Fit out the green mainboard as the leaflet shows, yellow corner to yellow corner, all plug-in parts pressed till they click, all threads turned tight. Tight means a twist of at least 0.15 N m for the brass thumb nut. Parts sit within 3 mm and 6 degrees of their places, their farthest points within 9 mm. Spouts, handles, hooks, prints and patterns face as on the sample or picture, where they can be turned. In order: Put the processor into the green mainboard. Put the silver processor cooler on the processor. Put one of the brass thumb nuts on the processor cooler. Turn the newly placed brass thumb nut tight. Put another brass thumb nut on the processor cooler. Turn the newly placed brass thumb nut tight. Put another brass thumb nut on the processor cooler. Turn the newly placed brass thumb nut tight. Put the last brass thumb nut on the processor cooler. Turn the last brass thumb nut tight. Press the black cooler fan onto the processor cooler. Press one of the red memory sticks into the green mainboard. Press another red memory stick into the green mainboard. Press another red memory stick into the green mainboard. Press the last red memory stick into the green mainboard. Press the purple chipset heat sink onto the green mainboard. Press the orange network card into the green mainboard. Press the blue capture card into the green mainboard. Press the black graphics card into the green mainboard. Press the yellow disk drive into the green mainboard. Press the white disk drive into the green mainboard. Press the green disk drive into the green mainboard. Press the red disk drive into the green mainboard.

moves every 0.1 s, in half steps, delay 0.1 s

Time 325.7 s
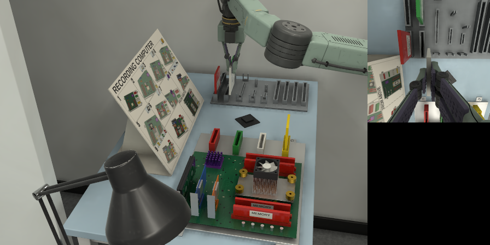C533 R533665586500600500597500475006e558610499

R523496395
R523498397
R523498395e541508404
R523500395
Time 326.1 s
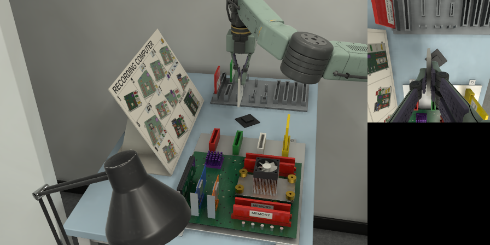C533 R538664564500600500597500475006e564609477

R523500395
R523500395
R523500395
R522502400
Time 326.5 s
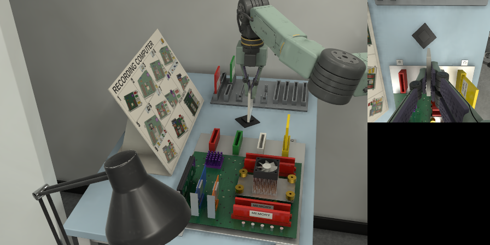C533 R543664541500600500597500475006e576611457

R521502407
R516504430
R510506452
R504514475
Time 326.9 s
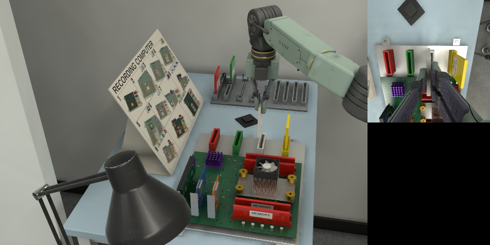C533 R547664522500600500597500475006e589614443

R502518493
R500514500
hold
hold
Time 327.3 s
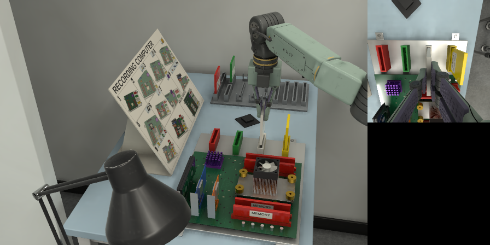C533 R548668519501600500597499474006e591616441

hold
R500506500
R500512500
R500518500
R500522500
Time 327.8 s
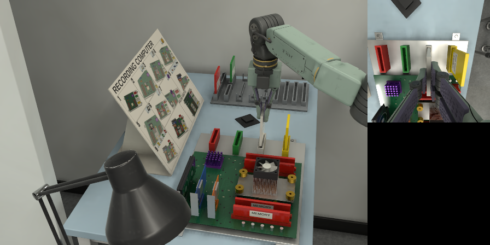C533 R548669519501600500597499475006e591616441

R500526500
R500528500
R500530500
R500526500501500502500
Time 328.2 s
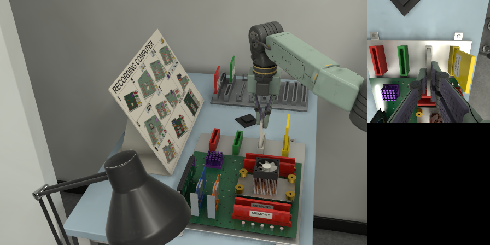C533 R548674519501600500597499475006e591619440

R500528500
R500534500
R500536500
hold
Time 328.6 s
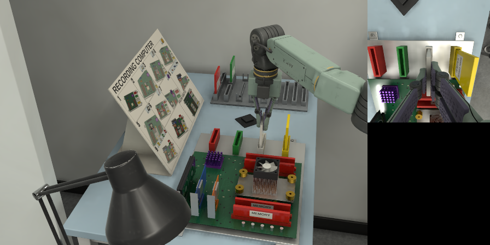C533 R548675519500600500597500475006e591620440

hold
R500526500
R500516500
R500506500
R500496500
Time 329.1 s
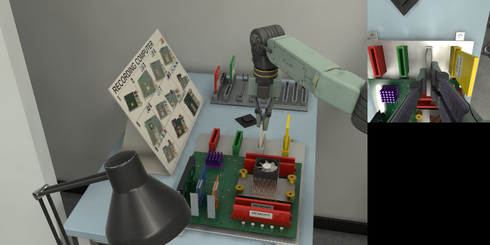C533 R548675519500600500597500475006e591620440

R500494500
hold
hold
R500494500499500498512
hold
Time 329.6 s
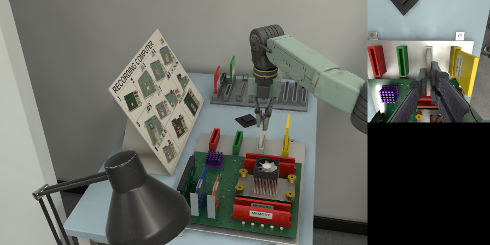C533 R548675519500600500597500475006e591619440

R500496500500500500500
hold
R500502500
hold
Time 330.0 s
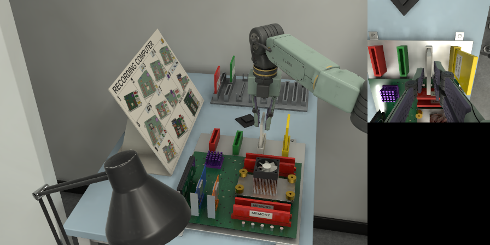C533 R548675519500600500597500475018e591619440

R500494500
R500482500
R500468500
R500458500
R499462509
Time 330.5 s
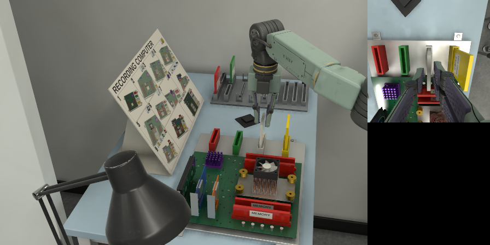C533 R547671519500600500597500475018e591617440

R498476522
R495488544502500499504
R492496569
R488498592502500499500
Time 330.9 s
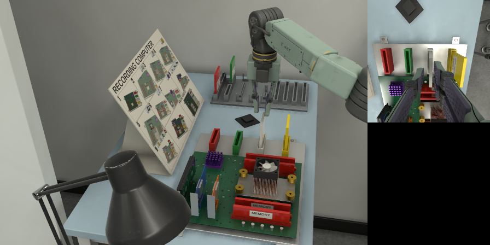C533 R547665524500600500597500475018e588614444

R487500603504500499500
R489500607
R489500607504500500500
R488500609504500500500
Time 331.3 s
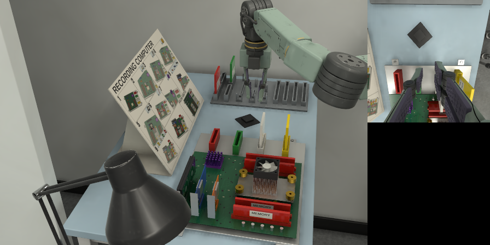C533 R544665545502600502597499475022e574611459

R488502609504500500500
R488502605504500500500
R487500607
R487502607504500500500
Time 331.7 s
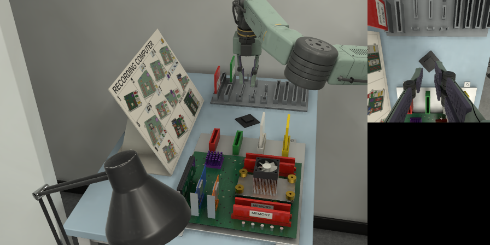C533 R542665568502600504597499475022e563611478

R486502606504500500500
R486502606504500500500
R487502607504500500500
R488506605504500500500
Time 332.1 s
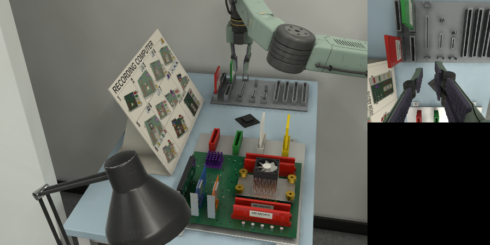C533 R539665592502600506597499475022e557611500

R487506603504500500500
R486506595
R488506583504500500500
R491508557
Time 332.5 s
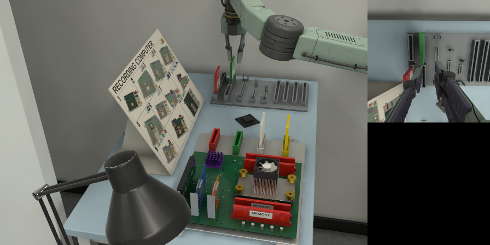C533 R537666614503600508597499475022e557613521

R493510528
R497510510
hold
hold
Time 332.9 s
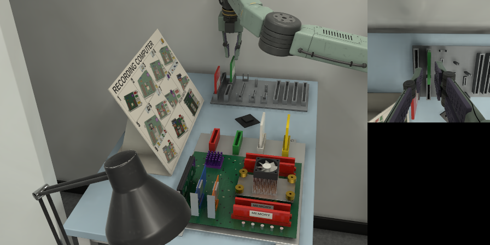C533 R535668622503599510597500475022e557615529

hold
R500508500
R500520500
R500532500
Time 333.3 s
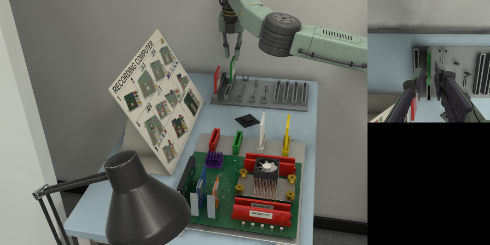C533 R535669622502599510597500475022e557615529

R501534502
R501532502
R500526500
R499514498
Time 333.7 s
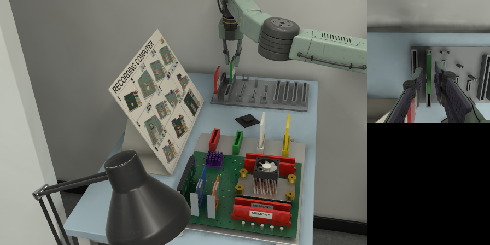C533 R536675622503599510597500475022e557618528

hold
hold
R500500500500500500478
hold
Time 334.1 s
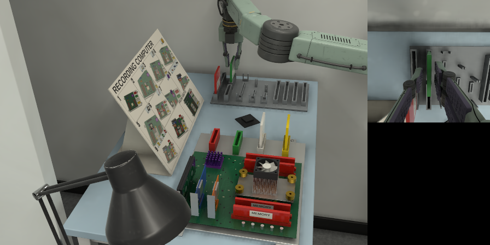C533 R535677622503599510597500475022e556619528

hold
hold
hold
hold
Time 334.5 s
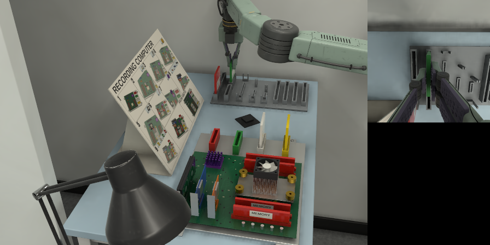C533 R535677622502599510597500475007e556619528

hold
hold
hold
hold
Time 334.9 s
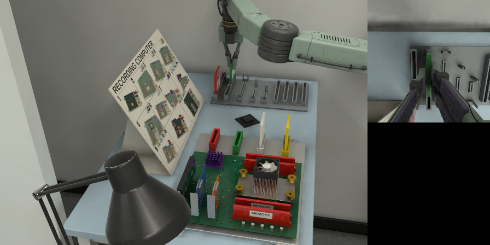C533 R535677622503599510597500475006e556619528

R501486502
R501472502
R500454500
R499448498
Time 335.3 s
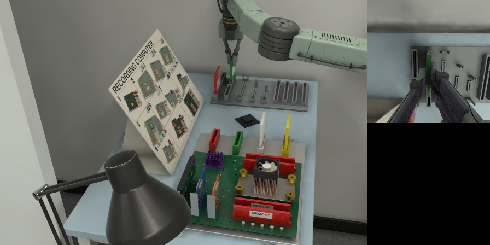C533 R536673622503599510597500475006e557618529

R500458489
R500476477
R496488448
R495492423
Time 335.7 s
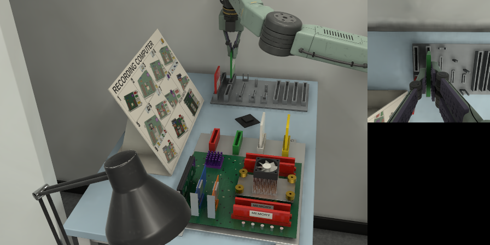C533 R535666619502599510597500474006e557614526

R494494404
R495496395
R495498389e505506398
R495496391
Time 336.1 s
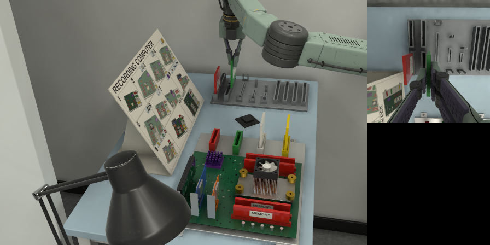C533 R534665598502599510597501475006e556612507

R495498389
R495498389
R495500389
R493500390
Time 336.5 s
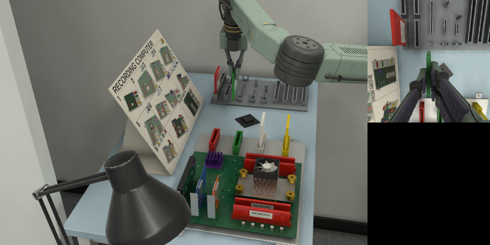C533 R533664574502599510597501475006e560613485

R493498390
R495498389
R495500391
R495502389
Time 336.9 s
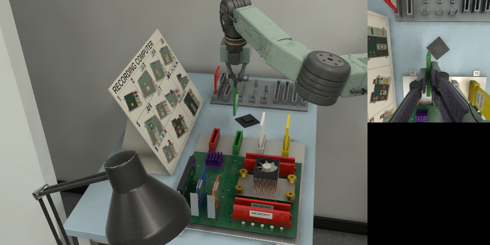C533 R532664550502599510597500475006e569615465

R494502393
R495502401
R497504422
R497506448
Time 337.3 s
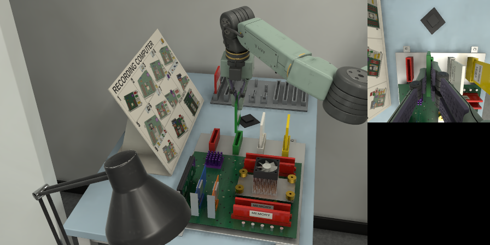C533 R531664528503599511597500475006e580617450

R497514474
R499518492
R500512500
R500504500
